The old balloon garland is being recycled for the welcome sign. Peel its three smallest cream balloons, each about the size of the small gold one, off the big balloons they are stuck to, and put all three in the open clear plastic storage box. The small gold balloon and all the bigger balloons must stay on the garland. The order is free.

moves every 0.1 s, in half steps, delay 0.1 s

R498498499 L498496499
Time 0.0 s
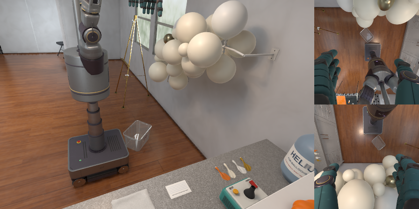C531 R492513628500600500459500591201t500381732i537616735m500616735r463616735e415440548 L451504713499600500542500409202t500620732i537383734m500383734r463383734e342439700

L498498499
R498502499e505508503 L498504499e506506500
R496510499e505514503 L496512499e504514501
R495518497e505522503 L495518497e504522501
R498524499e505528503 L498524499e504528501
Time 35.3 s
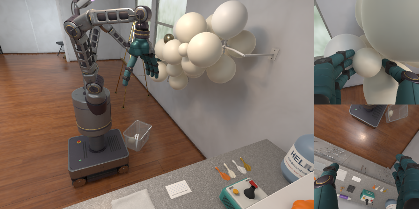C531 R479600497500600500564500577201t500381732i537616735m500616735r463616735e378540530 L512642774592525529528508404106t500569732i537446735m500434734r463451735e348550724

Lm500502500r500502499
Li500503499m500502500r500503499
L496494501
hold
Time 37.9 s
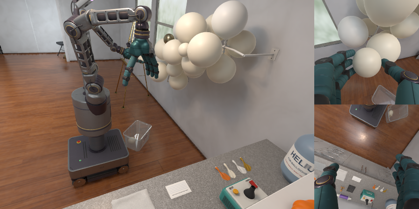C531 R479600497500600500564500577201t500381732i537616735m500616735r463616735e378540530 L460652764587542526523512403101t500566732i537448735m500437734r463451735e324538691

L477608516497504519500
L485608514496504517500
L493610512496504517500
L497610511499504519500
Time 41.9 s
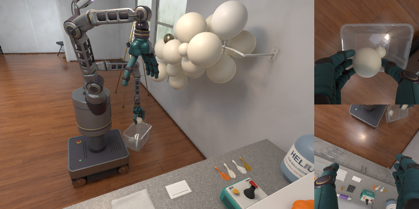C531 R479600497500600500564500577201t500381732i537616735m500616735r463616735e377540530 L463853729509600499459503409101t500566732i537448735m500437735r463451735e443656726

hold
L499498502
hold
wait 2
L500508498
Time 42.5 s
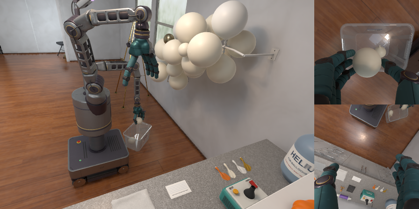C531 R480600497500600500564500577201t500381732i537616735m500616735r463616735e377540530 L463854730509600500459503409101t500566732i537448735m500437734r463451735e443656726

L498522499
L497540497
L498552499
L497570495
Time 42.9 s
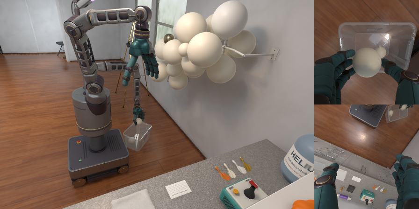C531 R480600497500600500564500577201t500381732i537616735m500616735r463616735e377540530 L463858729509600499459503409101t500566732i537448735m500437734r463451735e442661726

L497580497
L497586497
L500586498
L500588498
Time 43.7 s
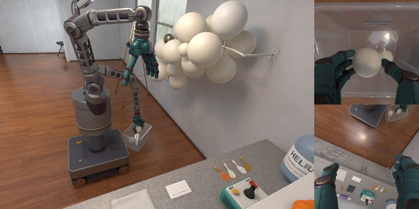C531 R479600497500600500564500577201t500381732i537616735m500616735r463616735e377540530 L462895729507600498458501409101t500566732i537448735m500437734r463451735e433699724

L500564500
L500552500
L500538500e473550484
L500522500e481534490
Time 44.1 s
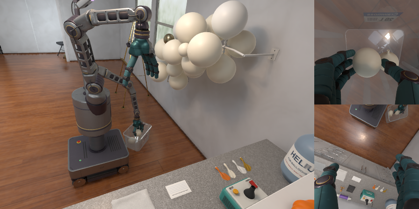C531 R479600497500600500564500577201t500381732i537616735m500616735r463616735e377540530 L462909728507600498458501409101t500566732i537448735m500437734r463451735e425716720

L500512502t500496500i500503500r500502500
L500506500t500499500i500501500m500501500r500501500
Lt500501500i500499500m500499500r500499500
Lt500501500i500499500m500498500r500499500
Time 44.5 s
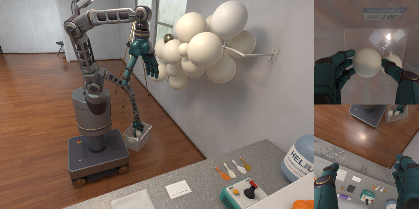C531 R479600497500600500564500577201t500381732i537616735m500616735r463616735e377540530 L462914728509600499458503409101t500567732i537447735m500437735r463451735e422721719

Lt500502500i500498500m500497500r500498500
Lt500503500i500497500m500497500r500497500
Lt500506500i500492500m500494500r500492500
Lt500511500i500482500m500490500r500482500
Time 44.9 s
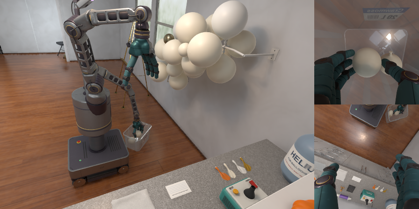C531 R480600497500600500564500577201t500381732i537616735m500616735r463616735e377540530 L462913728509600499458503409106t500569732i537446735m500435735r463449735e422721719

Lt500508500m500492500r500480500
Lt500504500m500497500
Lt500499499m500501500r500494499
Lt500498500
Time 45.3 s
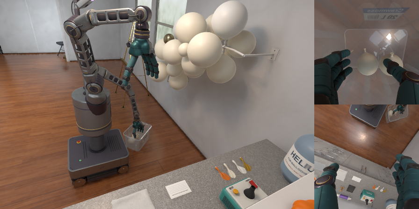C531 R479600497500600500564500577201t500381732i537616735m500616735r463616735e377540530 L462913728509600499459503409123t500577732i537429735m500426735r463429735e422721719

hold
Lt500499500
hold
hold
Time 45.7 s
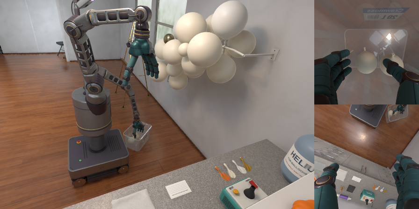C531 R479600497500600500564500577201t500381732i537616735m500616735r463616735e377540530 L462913728509600499459503409120t500575732i537428735m500427735r463428734e422721719

hold
L500496500
hold
L502496500
hold
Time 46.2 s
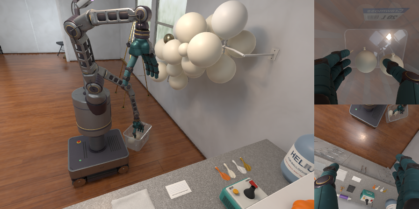C531 R479600497500600500564500577201t500381732i537616735m500616735r463616735e377540530 L462913728509600499459503409119t500575732i537428735m500427735r463428734e422721719

hold
hold
L498484499t500506500i500494499m500495500r500494500
L498466499t500511500i500489499m500490500r500489500
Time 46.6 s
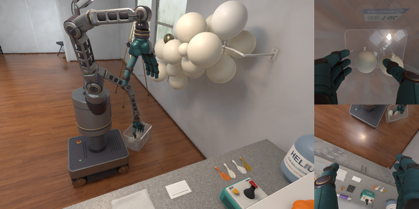C531 R479600497500600500564500577201t500381732i537616735m500616735r463616735e377540530 L463913728509600499459503409119t500575732i537428735m500427735r463428734e422721719

L500442500t500510500i500490500
L500426498
L502406500499502502500
L501392498
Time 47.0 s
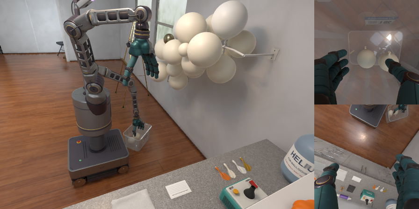C531 R480600497500600500564500577201t500381732i537616735m500616735r463616735e377540530 L462900728510599500459505409139t500585732i537417735m500418735r463418734e430708721

L501384498
L501386496
L504388491497498503500
L509388485496498501500
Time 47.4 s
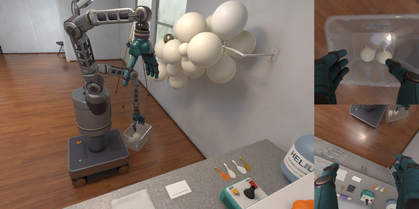C531 R480600497500600500564500577201t500381732i537616735m500616735r463616735e377540530 L463877728511599501459506409139t500585732i537417735m500418735r463417734e441683722

L513390478496496499500
L520392472495496497500
L524396463497494495500e517404485
L526396458496494493500e514408476
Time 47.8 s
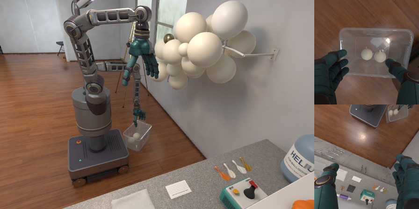C531 R479600497500600500564500577201t500381732i537616735m500616735r463616735e377540530 L466854724515599501462506408139t500585732i537417735m500418735r463417734e446659721

L530398455496492491500e510410475
L530398457498492490500e504412476
L530400455498492490500e500412475
L532400455497492488500e497412472
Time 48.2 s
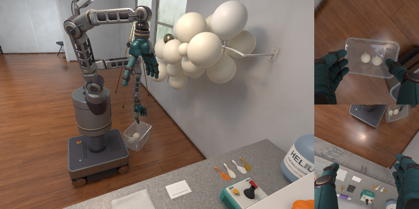C531 R479600497500600500564500577201t500381732i537616735m500616735r463616735e377540530 L473830714523597502469509405139t500585732i537417735m500418735r463417734e449634712

L531398453497492488500
L529400453497492488500
L529398453497492488500
L529400453497492486500
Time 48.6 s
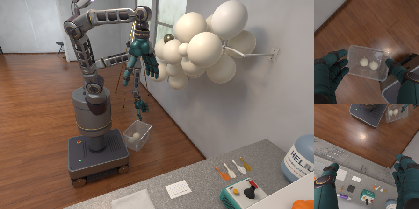C531 R480600497500600500564500577201t500381732i537616735m500616735r463616735e377540530 L480809704532595503477511403139t500585732i537417735m500418735r463417734e447615704

L529400453497492486500e482420463
L529400453498492486500
L529398453498492486500
L527398454496492485500
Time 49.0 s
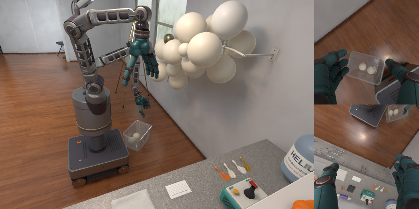C531 R480600497500600500564500577201t500381732i537616735m500616735r463616735e377540530 L486790696540591504483512402139t500585732i537417735m500418735r463417734e444602697

L527398454496492485500
L527398454498490484500
L527398452498490484500e464430449
L527398452496490483500e459432453
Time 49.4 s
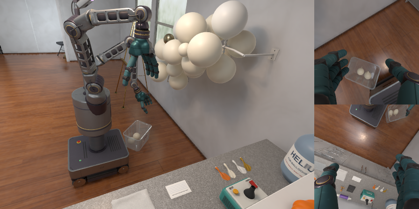C531 R479600497500600500564500577201t500381732i537616735m500616735r463616735e377540530 L492769686550587506492512401139t500585732i537417735m500418735r463417734e437585689

L525398452496490483500e456436458
L523398453496490483500e452438459
L523398453496490483500
L523398455496490483500
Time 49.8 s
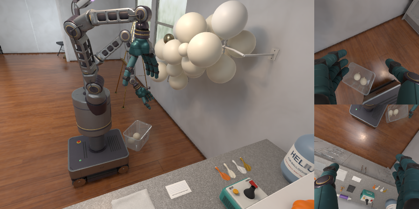C531 R479600497500600500564500577201t500381732i537616735m500616735r463616735e377541530 L498745675560579508502508400139t500585732i537417735m500418735r463417734e424567677

L523396455496488483500
L523396453494488483500
L522398451493488481500
L521396453493488481500e444456461
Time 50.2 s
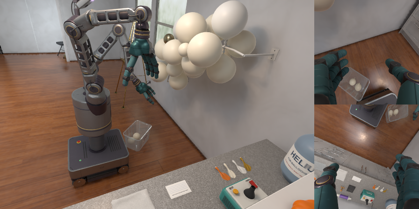C531 R479600497500600500564500577201t500381732i537616735m500616735r463616735e377541530 L503724666568572511512503401139t500585732i537417735m500418735r463417734e411556671

L521396453493488481500e442458461
L521394451491488482500e440462468
L519396452491488480500e441468472
L519394454491488480500e444470475
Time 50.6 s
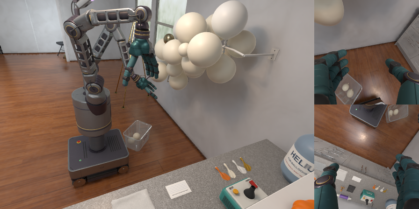C531 R479600497500600500564500577201t500381732i537616735m500616735r463616735e377540530 L508702656576564513521494402139t500585732i537417735m500418735r463417734e397547664

L519396454491488480500e447474479
L519394454489488480500e450476482
L517394454487488481500e451480486
L517392454486488479500
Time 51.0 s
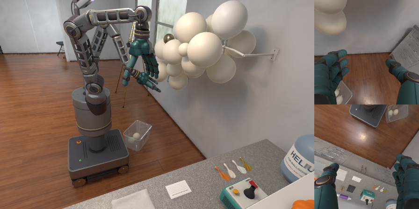C531 R480600497500600500564500577201t500381732i537616735m500616735r463616735e377540530 L513681646582555515529483406139t500585732i537417735m500418735r463417734e385541661

L515396455486488479500
L515394455486488479500
L515394455484488479500
L515392455482488480500
